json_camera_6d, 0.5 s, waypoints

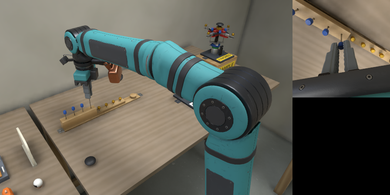R -228 -14 916, -2 81 58, 11 -58 81, 11. Camera 1499, 2 -81 -59
{"arm": {"position": [-0.228, -0.014, 0.916], "rotation": [-0.994, -0.079, 0.078, 0.110, -0.579, 0.808], "gripper": 0.011}}

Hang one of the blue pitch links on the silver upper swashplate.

{"arm": {"position": [-0.202, -0.094, 0.870], "rotation": [-0.993, -0.084, 0.085, 0.118, -0.582, 0.805], "gripper": 0.000}}
